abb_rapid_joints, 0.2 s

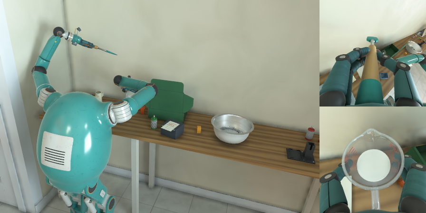R joints 106 39 -76 91 -138 82 -3, 670 -37 146, 76 -9 -64, -12 -99 0, 94, tips 0 -56 146, 12 57 147, -12 54 147. L joints 97 72 -12 93 -84 84 -70, 548 215 503, 65 -61 -46, -59 -78 22, 11, tips 0 14 145, 12 -14 146, -12 -13 146. Torso joints 433. Base. Camera -1167 -846 1027, 85 27 -45, 32 -95 3
T_ROB_R: MoveAbsJ [105.9,38.6,-75.9,90.9,-138.2,82.1,-3.3], vmax, fine, tool0;
T_ROB_R: g_MoveTo 94.2;
T_ROB_R: Set_thumb [0.0,-56.0,145.7];
T_ROB_R: Set_index [11.5,56.6,147.1];
T_ROB_R: Set_middle [-11.5,54.1,146.9];
T_ROB_L: MoveAbsJ [97.3,72.4,-12.1,93.2,-84.4,84.4,-69.7], vmax, fine, tool0;
T_ROB_L: g_MoveTo 11.0;
T_ROB_L: Set_thumb [0.0,14.5,144.5];
T_ROB_L: Set_index [11.5,-14.3,146.3];
T_ROB_L: Set_middle [-11.5,-12.9,145.8];
Set_torso [432.6];
Set_base [0.0,0.0,0.0];

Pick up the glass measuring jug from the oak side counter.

T_ROB_R: MoveAbsJ [108.7,40.4,-73.7,94.2,-134.9,85.4,-4.4], vmax, fine, tool0;
T_ROB_R: g_MoveTo 79.4;
T_ROB_R: Set_thumb [0.0,-20.4,141.8];
T_ROB_R: Set_index [11.5,27.6,146.1];
T_ROB_R: Set_middle [-11.5,25.1,144.9];
T_ROB_L: MoveAbsJ [97.0,72.5,-12.0,93.4,-84.4,84.3,-69.6], vmax, fine, tool0;
T_ROB_L: g_MoveTo 0.4;
T_ROB_L: Set_thumb [0.0,-16.8,125.6];
T_ROB_L: Set_index [11.5,14.7,130.3];
T_ROB_L: Set_middle [-11.5,9.9,134.8];
Set_base [-0.1,-0.1,0.0];
